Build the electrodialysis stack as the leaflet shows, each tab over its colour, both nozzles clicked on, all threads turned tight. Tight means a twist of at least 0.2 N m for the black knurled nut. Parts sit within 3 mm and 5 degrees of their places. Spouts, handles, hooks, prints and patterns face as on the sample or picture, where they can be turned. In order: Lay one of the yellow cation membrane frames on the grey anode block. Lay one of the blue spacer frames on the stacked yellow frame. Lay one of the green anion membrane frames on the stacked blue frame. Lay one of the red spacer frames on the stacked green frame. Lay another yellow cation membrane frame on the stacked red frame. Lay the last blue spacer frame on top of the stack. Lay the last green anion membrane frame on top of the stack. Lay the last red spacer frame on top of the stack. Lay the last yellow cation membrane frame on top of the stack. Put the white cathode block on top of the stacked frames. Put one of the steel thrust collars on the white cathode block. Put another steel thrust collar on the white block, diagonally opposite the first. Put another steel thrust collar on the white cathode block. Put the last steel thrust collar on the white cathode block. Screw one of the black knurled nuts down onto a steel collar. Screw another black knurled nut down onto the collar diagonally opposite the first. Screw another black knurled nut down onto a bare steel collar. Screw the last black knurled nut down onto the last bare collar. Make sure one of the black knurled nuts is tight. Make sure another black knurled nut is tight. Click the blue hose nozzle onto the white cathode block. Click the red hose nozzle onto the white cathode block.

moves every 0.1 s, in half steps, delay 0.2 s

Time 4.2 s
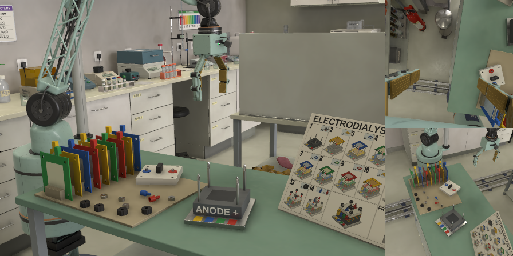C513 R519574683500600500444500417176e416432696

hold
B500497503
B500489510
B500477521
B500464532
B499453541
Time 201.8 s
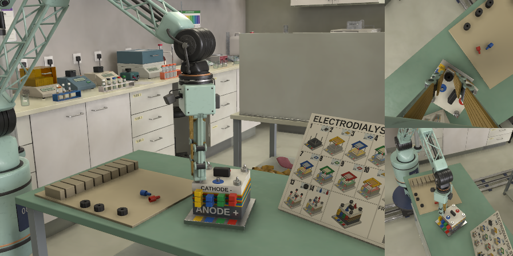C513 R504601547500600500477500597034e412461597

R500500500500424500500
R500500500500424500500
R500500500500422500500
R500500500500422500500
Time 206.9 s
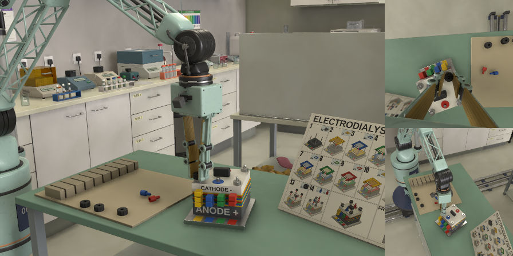C513 R504601547500600500431500572027e413462597

R500512500500526500500
R502512499500520500500
hold
hold
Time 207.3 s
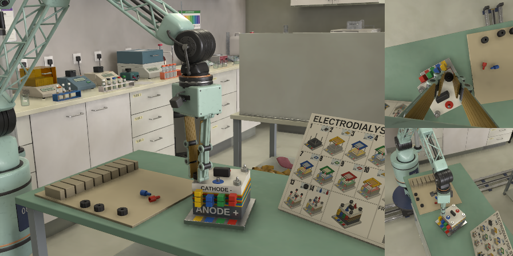C513 R504602547500600500441500581028e413462597

hold
hold
R500506500500506500510
R500502500
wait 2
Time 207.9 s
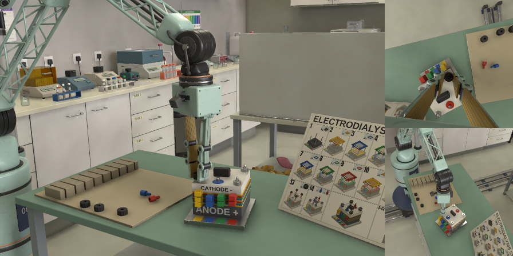C513 R504602547500600500442500582028e413462597

R502498499
hold
hold
hold
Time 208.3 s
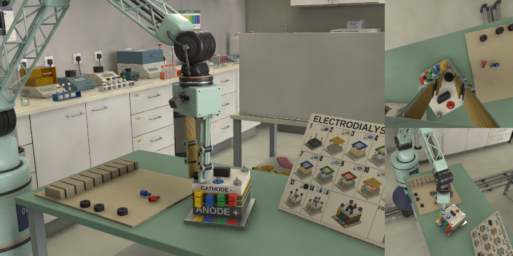C513 R504602547500600500444500583038e413462597

R498472501
R496448500500498500500
R481440501500488500500
R467462502500476500500
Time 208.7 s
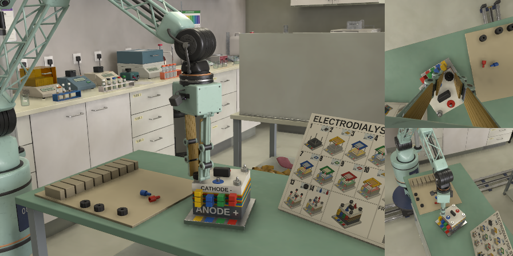C513 R504598547500600500445500583038e412461597

R453482505500468500500
R445490506500462500500
R445502506501460502500
R445506506501460504500
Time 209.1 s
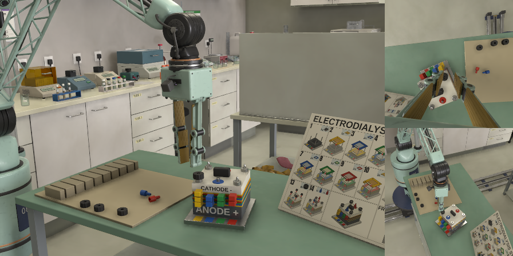C513 R497591547501600499431501572038e405455600

R448512505501460502500
R448518505501460502503
R448520505501460502500
R448524505501460502500
